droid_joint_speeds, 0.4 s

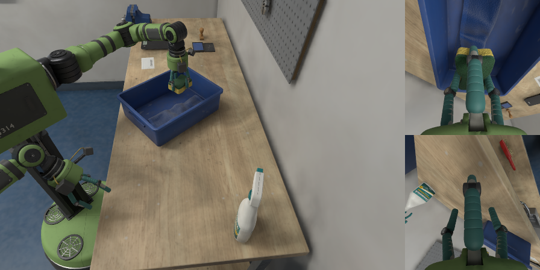R joints 83 28 -92 129 -131 75 -21, 433 26 976, 47 34 -81, -65 -48 -58, 80. L joints 94 101 -77 100 92 -107 -59, 307 545 1058, 0 0 -100, -85 -52 0, 57. Torso joints 742. Camera 919 -80 1690, -41 54 -74, 78 63 3

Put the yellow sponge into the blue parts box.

[0.00, 0.00, 0.01, 0.00, 0.00, 0.00, -0.01, 0.22, -0.42, 0.66, 0.26, 0.18, 0.17, 0.18, -0.70, 0.46, -0.001]
